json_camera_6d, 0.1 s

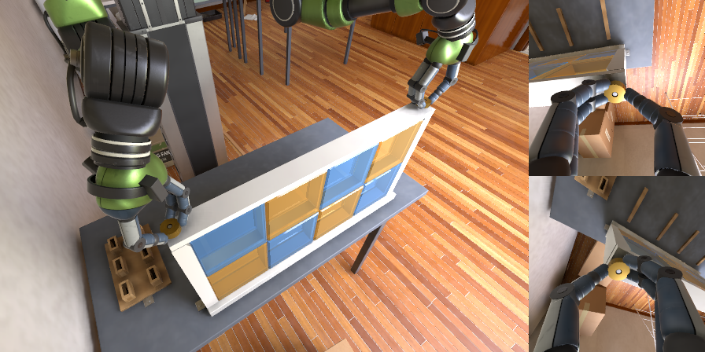R -151 80 414, 11 63 77, 40 -74 55, 19, tips 0 -18 144, 12 17 146, -12 19 146. L 379 -181 625, -2 72 69, 95 -20 24, 18, tips 0 17 144, 12 -17 146, -12 -18 146. Base. Camera 706, -3 -67 -74
{"right": {"position": [-0.151, 0.080, 0.414], "rotation": [-0.911, -0.248, 0.330, 0.399, -0.735, 0.548], "gripper": 0.019, "thumb": [0.000, -0.018, 0.144], "index": [0.012, 0.017, 0.146], "middle": [-0.012, 0.019, 0.146]}, "left": {"position": [0.379, -0.181, 0.625], "rotation": [-0.318, -0.661, 0.680, 0.948, -0.204, 0.244], "gripper": 0.018, "thumb": [0.000, 0.017, 0.144], "index": [0.012, -0.017, 0.146], "middle": [-0.012, -0.018, 0.146]}, "base": [0.000, 0.000, 0.000]}

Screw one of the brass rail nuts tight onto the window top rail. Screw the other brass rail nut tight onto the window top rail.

{"right": {"position": [-0.150, 0.079, 0.415], "rotation": [-0.781, -0.412, 0.470, 0.614, -0.644, 0.456], "gripper": 0.004, "thumb": [0.000, 0.008, 0.131], "index": [0.012, -0.003, 0.137], "middle": [-0.012, -0.004, 0.136]}, "left": {"position": [0.379, -0.181, 0.624], "rotation": [-0.066, -0.704, 0.707, 0.997, -0.021, 0.072], "gripper": 0.003, "thumb": [0.000, -0.009, 0.131], "index": [0.012, 0.005, 0.137], "middle": [-0.012, 0.003, 0.136]}, "base": [0.000, 0.000, 0.000]}
